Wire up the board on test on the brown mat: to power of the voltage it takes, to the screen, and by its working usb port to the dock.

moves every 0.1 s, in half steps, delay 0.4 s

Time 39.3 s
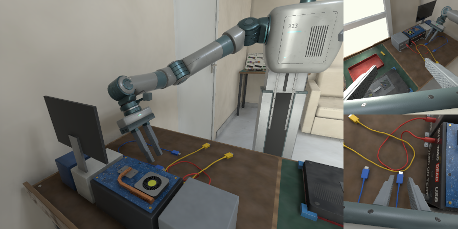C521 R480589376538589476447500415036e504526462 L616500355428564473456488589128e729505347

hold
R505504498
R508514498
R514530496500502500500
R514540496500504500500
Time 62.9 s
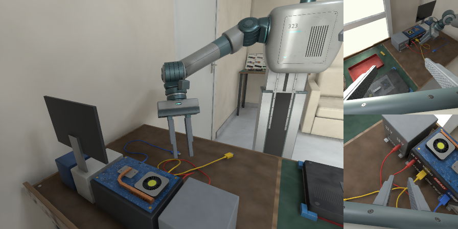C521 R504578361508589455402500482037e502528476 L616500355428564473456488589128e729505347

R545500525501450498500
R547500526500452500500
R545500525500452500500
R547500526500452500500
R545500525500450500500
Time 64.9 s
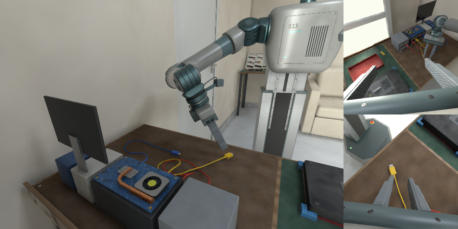C521 R540582382545589503507500400037e505530465 L616500355428564473456488589128e729505347

R516518513499468502500
R509512509499482502500
hold
hold
R502498501
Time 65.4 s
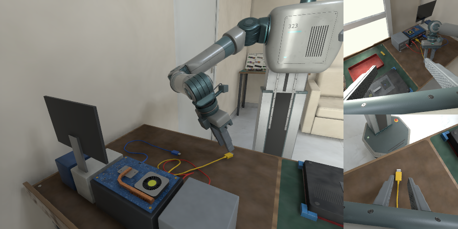C521 R546587387542589519542500409037e508532459 L616500355428564473456488589128e729505347

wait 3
R503506504
R506516506
R510532510
R515540510502502501500
R513540510
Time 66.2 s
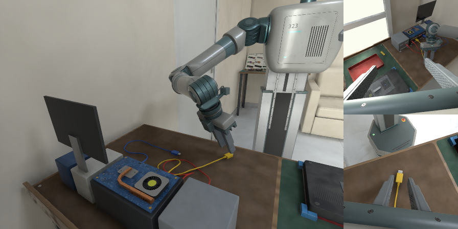C521 R547589388539589522549500413037e509533458 L616500355428564473456488589128e729505347

R511532509500502500500
hold
hold
R501500503
R502500501500500500463
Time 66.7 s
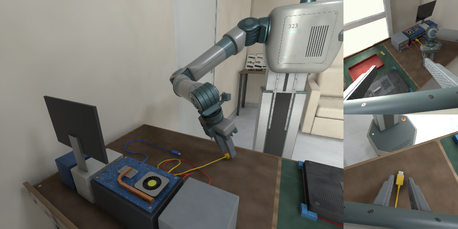C521 R548595389539589522548500412037e510535459 L616500355428564473456488589128e729505347

hold
R502498501
hold
hold
hold
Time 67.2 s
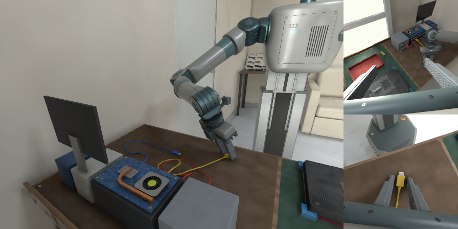C521 R549598390540589521548500412019e510537460 L616500355428564473456488589128e729505347

R502486501500502500500
R499474502500506500500
R493458501500518500500e485478510
R487448499500530500500
R481442497500540500500
R478440495500546500500
R475442491501546498500
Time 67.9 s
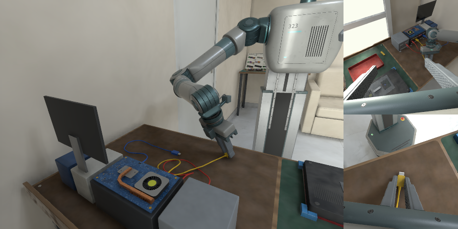C521 R549596390540589521546500411019e510536460 L616500355428564473456488589128e729505347

R470444488501548498500
R466448483501548498500
R463452480500548500500
R459456475498546499500
R455460473498546499500
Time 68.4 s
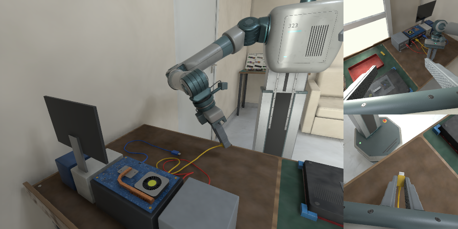C521 R544584388545589508517500401019e505530467 L616500355428564473456488589128e729505347

R448464474500548500500
R444470478500548500500
R442474481500548500500
R442480489500546500500
R443484491499546502500
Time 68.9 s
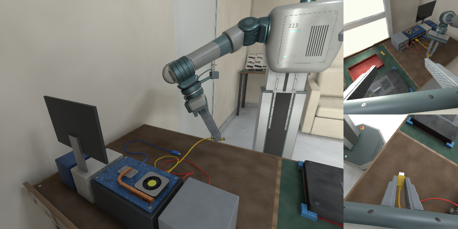C521 R535575383545589492482500402019e501526473 L616500355428564473456488589128e729505347

R439486494499548502500
R437486495497548501500
R434486495498548499500
R433488497500548500500
R433488497500548500500
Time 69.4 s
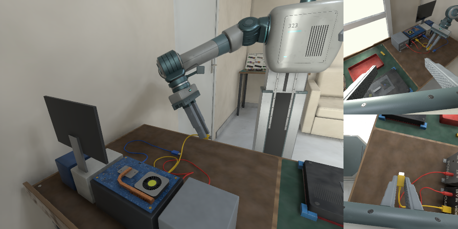C521 R522570380540589477449501414019e499523479 L616500355428564473456488589128e729505347

R434490500499546502500
R436494501499546502500
R434496504499548502500
R434500504500548500500
R433504509500548500500
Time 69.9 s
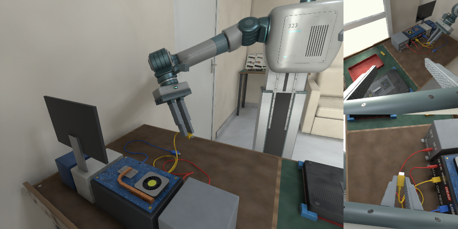C521 R508568378529589464422500438019e497519486 L616500355428564473456488589128e729505347

R435508510500548500500
R436510512499548502500
R437512515499546502500
R436514517499546502500
R436516520499546502500
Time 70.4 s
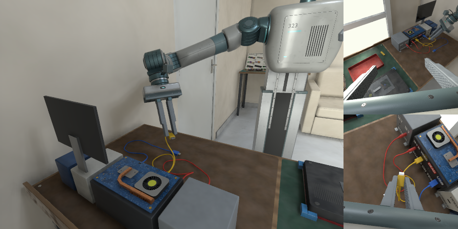C521 R493568379515589456405501469019e496517492 L616500355428564473456488589128e729505347

R436518520499548502500
R436518520499548502500e500498509
R436518520500548500500
R436518520499548502500
R437518518499548502500
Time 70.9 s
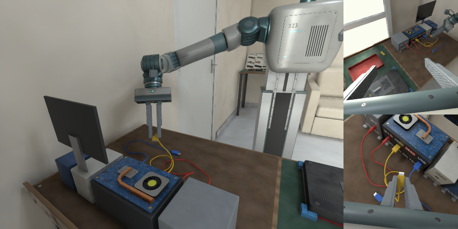C521 R479572382499588453400500503019e496516497 L616500355428564473456488589128e729505347

R440520517499546502500
R444524510500540500500
R449532501500532500500
R456542485499520502500
R462546470499510502500
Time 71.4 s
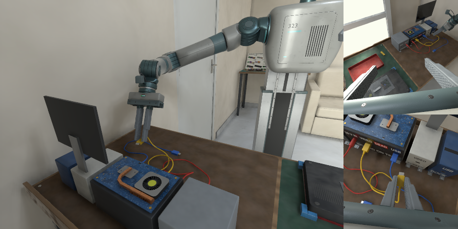C521 R464577386482588456407500538019e496516499 L616500355428564473456488589128e729505347

R470538463
R478522465
R489508478
hold
R501496498
